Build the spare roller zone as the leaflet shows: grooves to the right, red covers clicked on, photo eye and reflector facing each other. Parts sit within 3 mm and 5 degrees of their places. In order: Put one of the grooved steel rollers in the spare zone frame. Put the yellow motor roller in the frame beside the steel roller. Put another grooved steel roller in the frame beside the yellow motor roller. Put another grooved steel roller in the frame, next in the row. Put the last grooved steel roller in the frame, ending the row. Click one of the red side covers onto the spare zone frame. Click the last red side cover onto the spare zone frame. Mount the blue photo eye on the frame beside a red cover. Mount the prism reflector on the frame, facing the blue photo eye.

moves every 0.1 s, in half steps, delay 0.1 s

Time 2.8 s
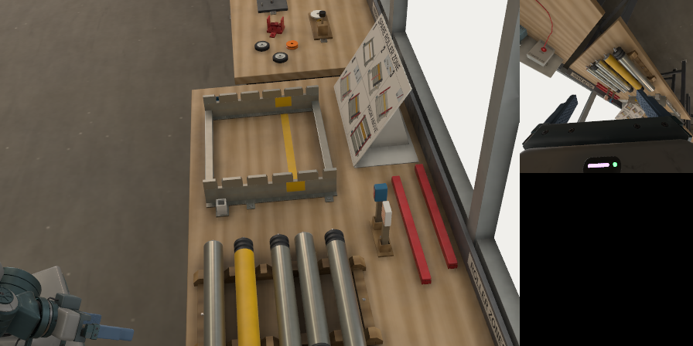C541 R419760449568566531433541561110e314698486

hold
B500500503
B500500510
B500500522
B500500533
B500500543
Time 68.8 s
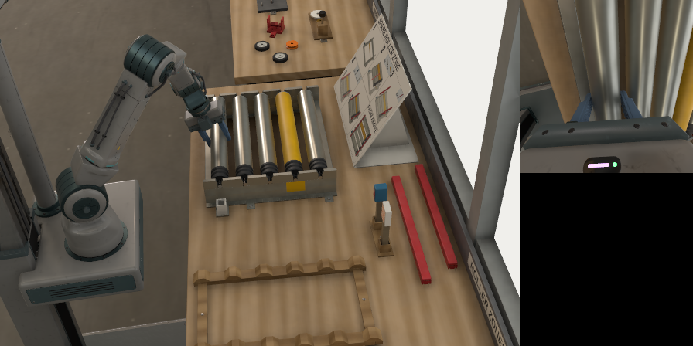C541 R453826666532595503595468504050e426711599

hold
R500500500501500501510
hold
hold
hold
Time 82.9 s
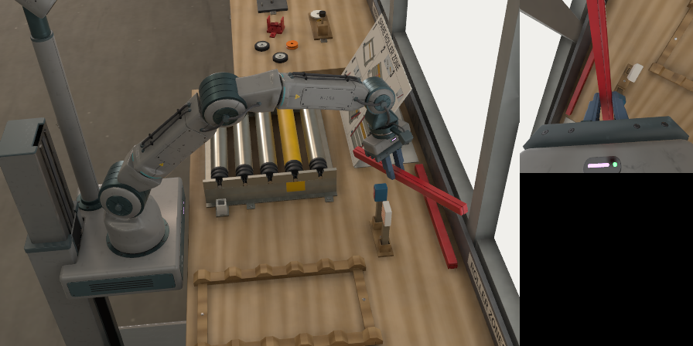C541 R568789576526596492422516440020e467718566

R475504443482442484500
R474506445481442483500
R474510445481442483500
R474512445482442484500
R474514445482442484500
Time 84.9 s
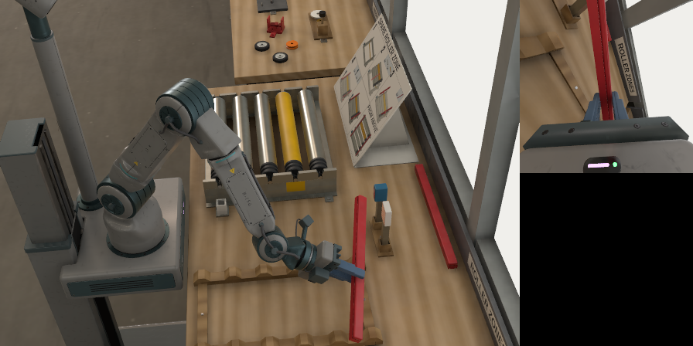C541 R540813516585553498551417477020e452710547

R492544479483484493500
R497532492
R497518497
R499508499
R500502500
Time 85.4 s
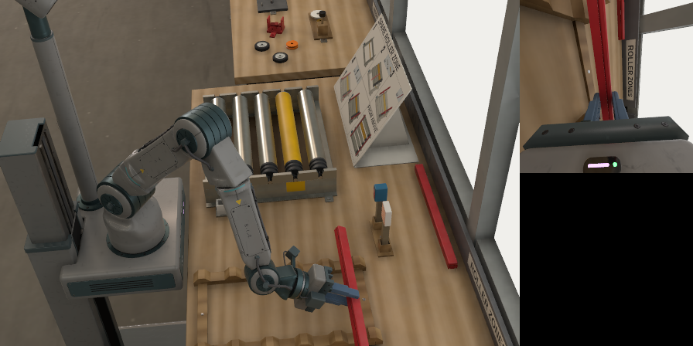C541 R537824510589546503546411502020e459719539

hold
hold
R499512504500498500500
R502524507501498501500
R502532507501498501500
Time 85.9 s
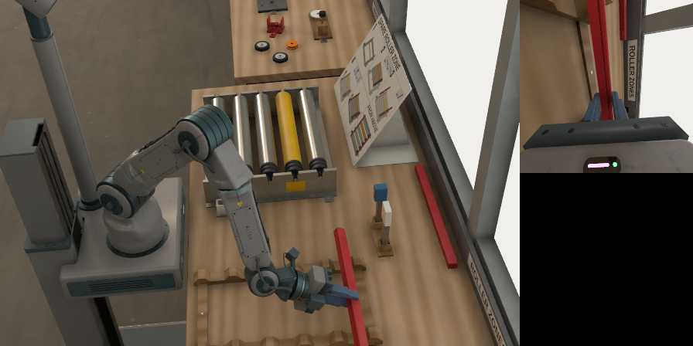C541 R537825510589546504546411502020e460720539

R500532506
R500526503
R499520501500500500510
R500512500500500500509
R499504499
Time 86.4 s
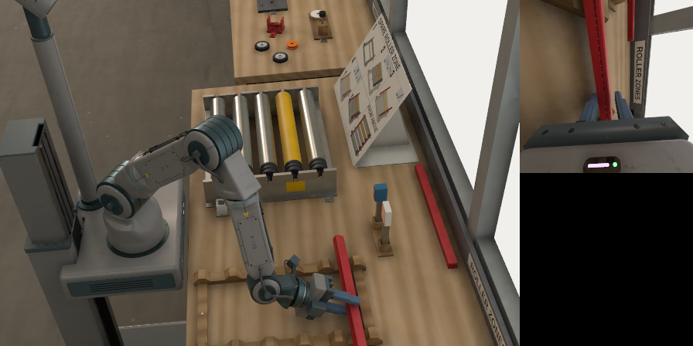C541 R537833511588546505546411502030e464725537

R493496499
R484490499
R477486498
R474482499
R472480499
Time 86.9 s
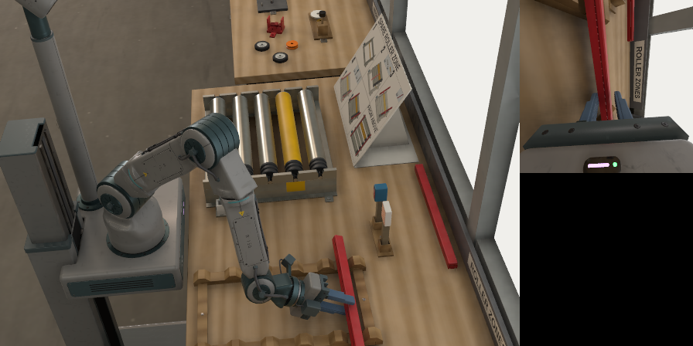C541 R534831511588546505546411502029e463723537

R472484499
R479486500
R486490501
R492494500
R496498499
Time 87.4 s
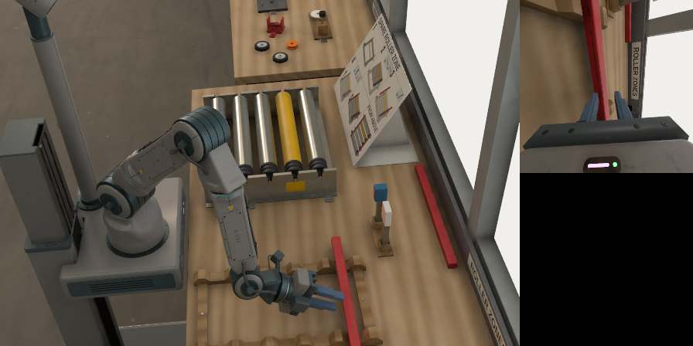C541 R528827511588546505546411502029e458719537

hold
hold
hold
R499486501500500500511
R500470500
R500444500
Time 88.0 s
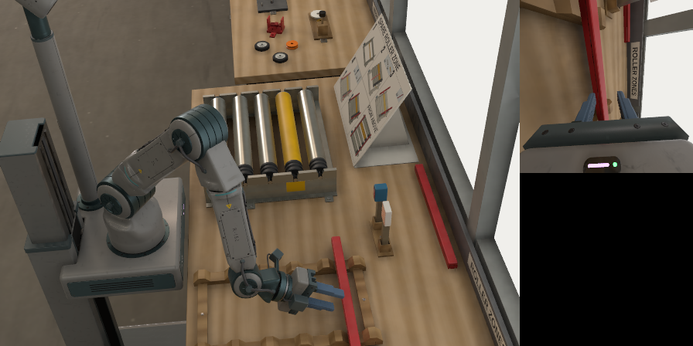C541 R528825511588546505546411502040e457718538

R500422500
R499410501
R500414500
R501436499
R501462499
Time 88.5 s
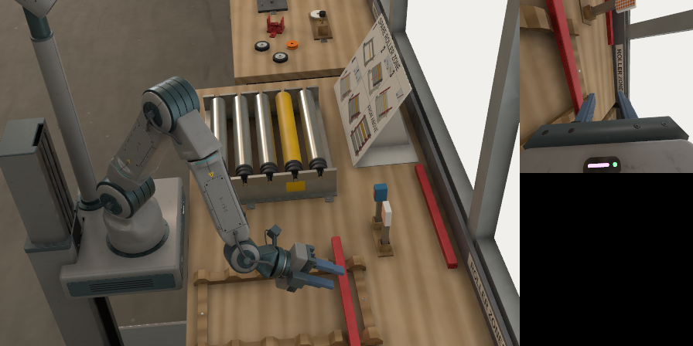C541 R527804511588546505546411502040e444706546

R500482500
hold
hold
hold
hold
R501502496503504503500
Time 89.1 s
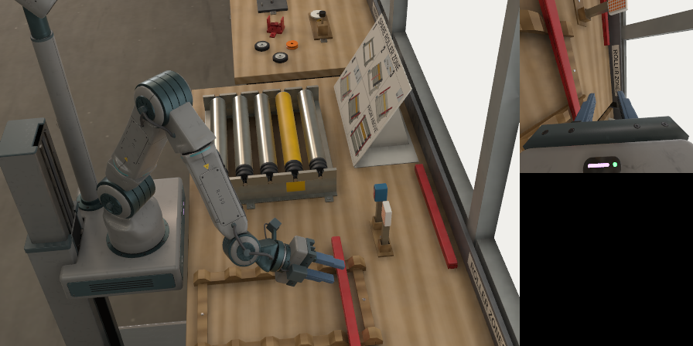C541 R527801511588547505547411502040e441703548

R505504488507510504500
R510504482512518505500
R514506475519526506500
R517506472525532509500
R518508468529540510500
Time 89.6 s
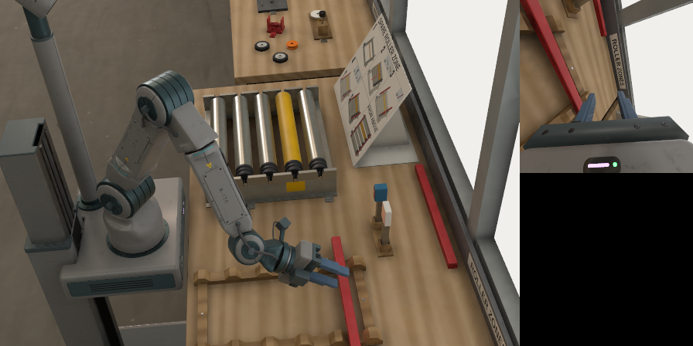C541 R529802507587550498549414487040e441703548

R518510465533548508500
R516510464537556506500e515504510
R513510464543562506500e515504513
R512510468546566503500e513506512
R508510473548570500500e513506512
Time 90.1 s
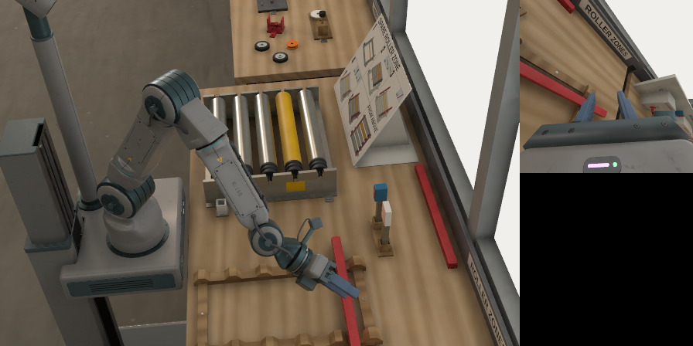C541 R534805497577560478537430439040e444704550

R505510480549576499500e515504513
R501512490551578497500e516504515
R499514501551580494500
R495512509548582494500
R493512520548580494500e512506513
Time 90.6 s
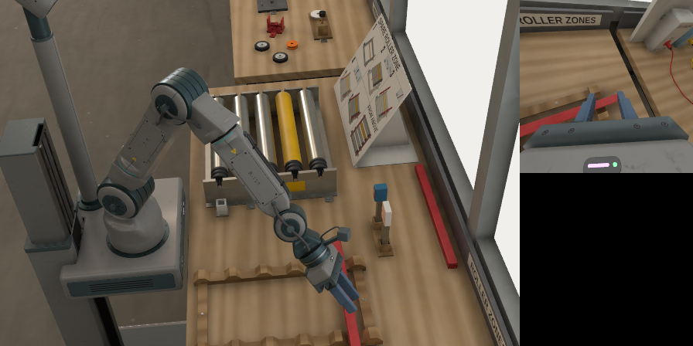C541 R535808493553575460469474409040e448706554

R492510530545578495500e512504511
R492510536541574496500e513504512
R491510543537570495500e512504513
R490508547534566498500e511506512
R491504546530560500500e509504511
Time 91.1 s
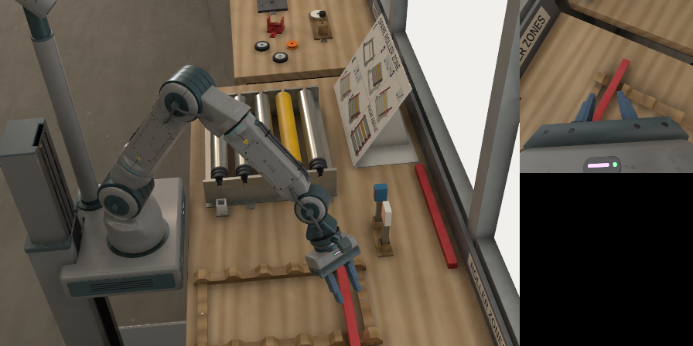C541 R533811502532587463418505443040e452707557

R493504544526550501500e509504508
R492502542520542502500e507504507
R493500534516536501500e505502507
R497500527511526502500e504502504
R498500517509516502500
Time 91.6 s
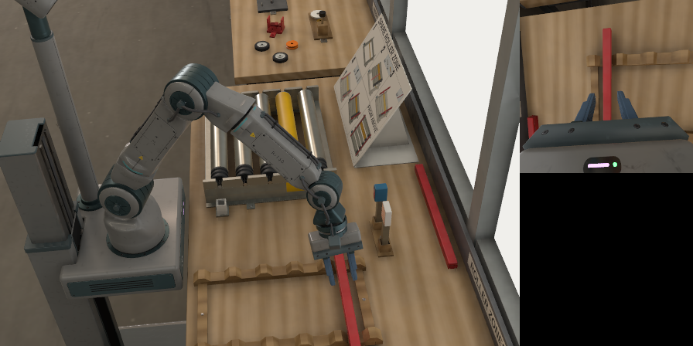C541 R531812513516595472402513487040e454708560

R498500509504508501500
hold
hold
hold
R501510496
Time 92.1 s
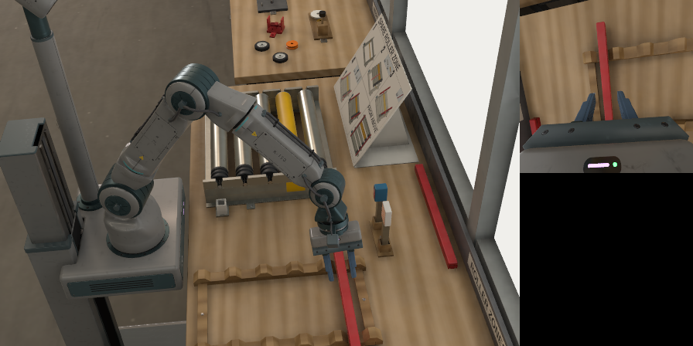C541 R531812516513596475401512496040e454708560

R504524493
R506546490
R509560487
R508560485
R508552488
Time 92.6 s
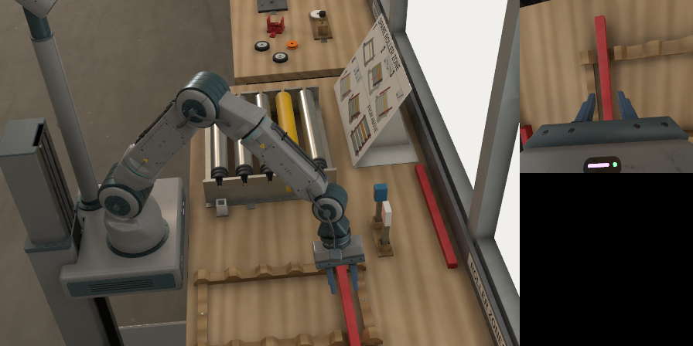C541 R532822513513596475401512496040e460712558

R506544490
R505540491
R504534490
R504524493
R501512496
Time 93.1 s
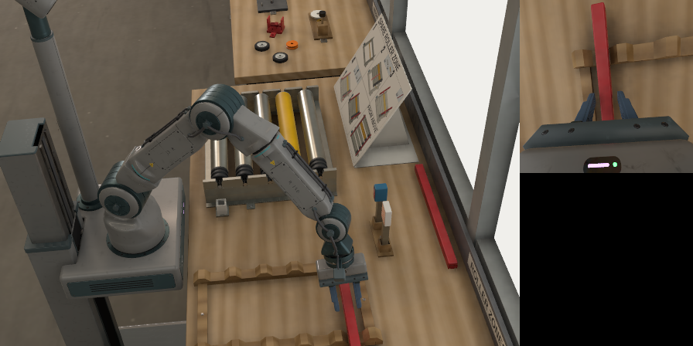C541 R534834511513596475401512496040e466719556

R500502500
hold
R500500500500500500460
hold
hold
hold
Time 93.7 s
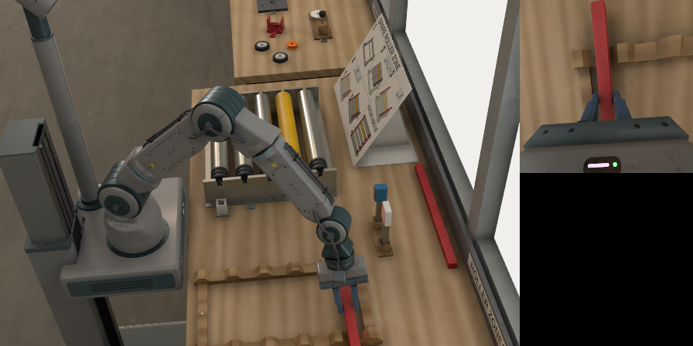C541 R534835510513596475401512496027e467720555

hold
hold
R501488501
R500472503
R494446516500496500500
R487428536500488500500
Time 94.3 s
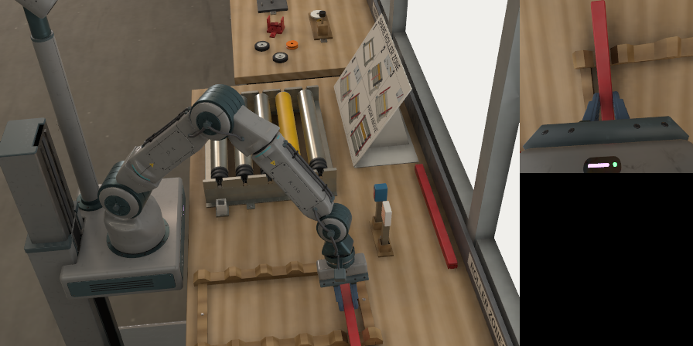C541 R534832511513596475401512496023e466718556

R474438574500470503500
R466460604500454506500
R460474617500448506500
R460480620500446506500
R457482620500448508500
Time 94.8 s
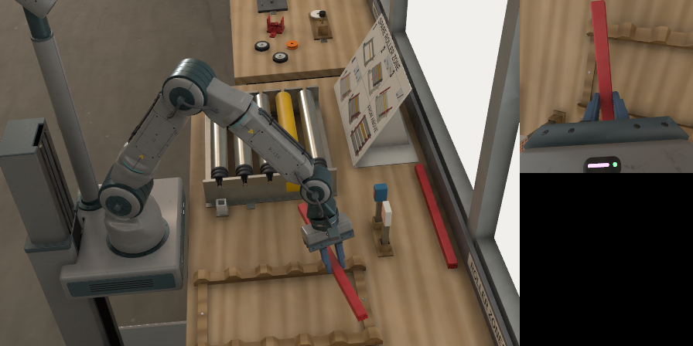C541 R527818532518596479407510465023e451705564

R459484621500448508500
R460484620500448506500
R459482619500450503500
R460482620499450501500
R460482620497448500500
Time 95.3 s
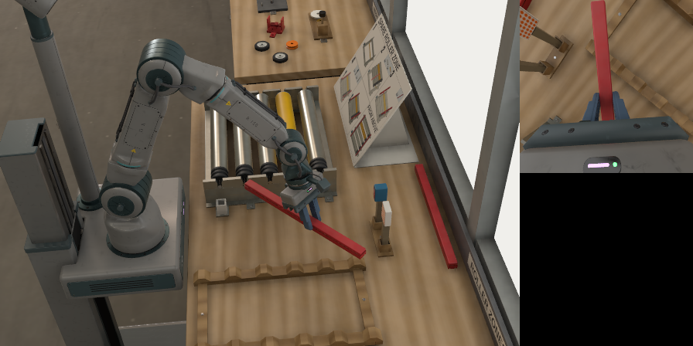C541 R516813565521597488435505425023e437698572

R460484620497448500500
R460484620497450500500
R460482620497450500500
R460484617497450500500
R466500601497454500500
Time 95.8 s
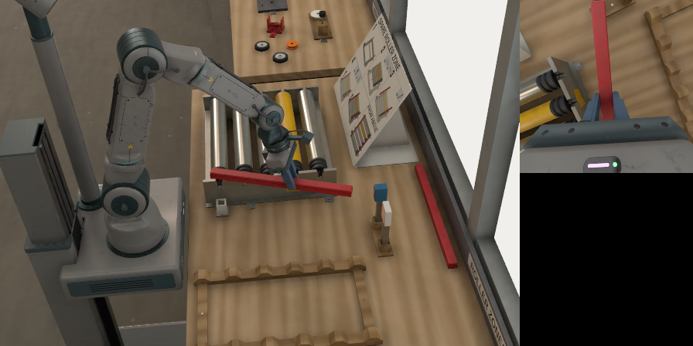C541 R505809599526597496478502402023e427695578

R475518582499464499500e515506510
R486526549500480500500
R494524516
R499516501
R500508500
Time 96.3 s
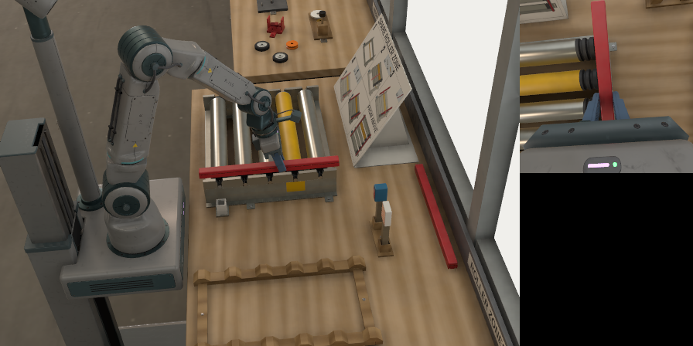C541 R499812617526596501505500400023e429696581

R500502500500500500500
hold
hold
R500506500
R501516501
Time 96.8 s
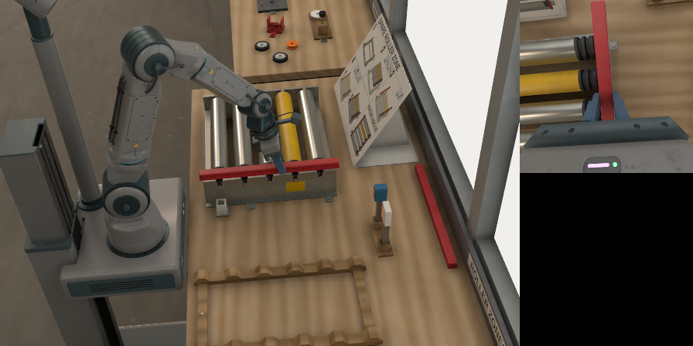C541 R499814617526596502505500400023e430696581

R501522501
R500524500
R497520500500498500500
R500516500
R500510500
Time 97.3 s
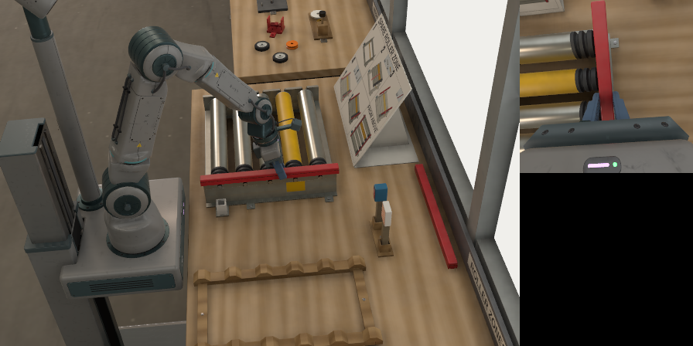C541 R499819617526596502505500400023e434697583

hold
hold
R501512499
R501518499
R500524497
R500528497499500501500
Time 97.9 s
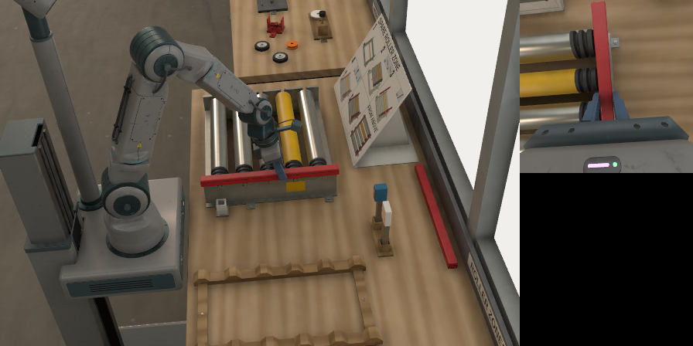C541 R499820617527596502506500400023e435698583

hold
hold
R500520497
R500512497
R500502497
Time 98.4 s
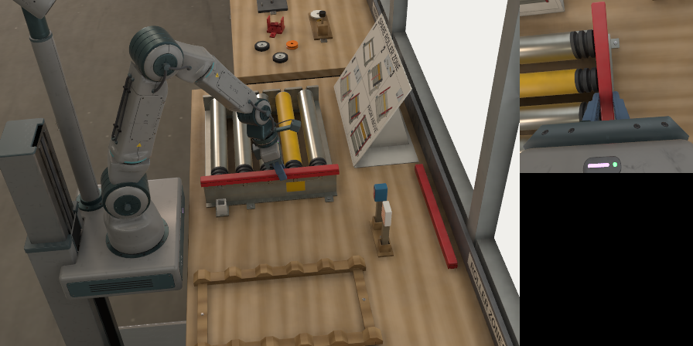C541 R499820617528596502506500400023e435698584

R499496499
R499494499
hold
hold
R499494499499500501511
hold
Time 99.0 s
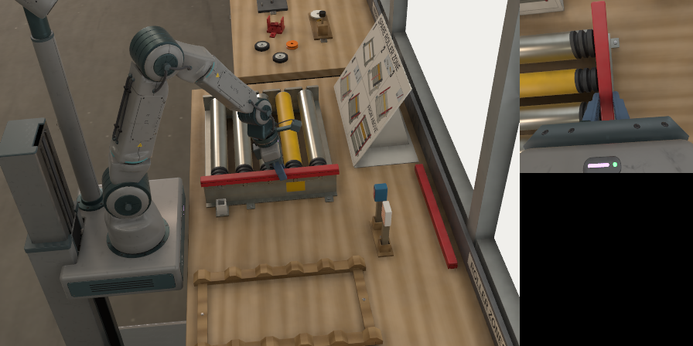C541 R499820617527596502506500400023e434698583

hold
hold
R499496499
R496484499
R493462499
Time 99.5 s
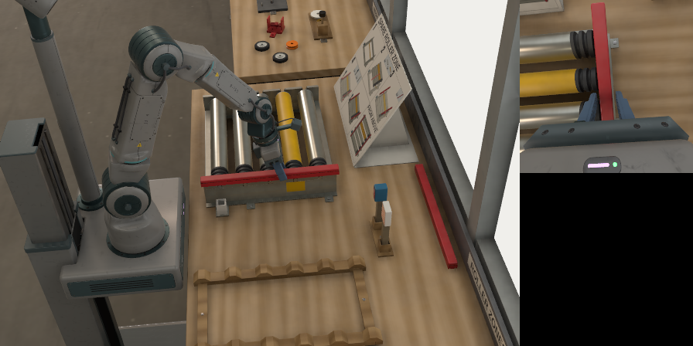C541 R499819617526596501505500400034e434697583

R493436496
R513436488501512499500
R550456480504532496500
R586484475505548494500
R607504470505556494500
